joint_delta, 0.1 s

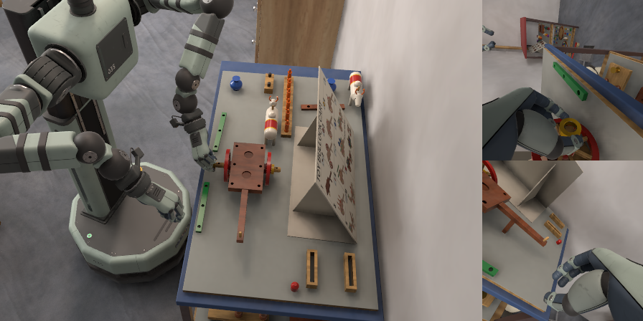R joints 149 77 33 125 51 16 -55, 469 -334 184, 8 0 -100, 99 8 8, 18, tips 13 24 105, 19 55 106, 5 54 106, -9 33 55. L joints 109 -2 49 113 29 43 -70, 450 -66 65, 52 18 -83, -32 95 1, 15, tips 12 -19 105, 12 -58 105, 5 -37 60, -8 -34 54. Torso joints 737. Base. Camera 859 -834 1171, -24 58 -78, 92 40 2

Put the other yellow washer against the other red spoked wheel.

R500500500500500500500501t500500500i500500500m499499500r500500500 L502506492493485495485485t501496500i500503499m500500500r500500500 B500500500
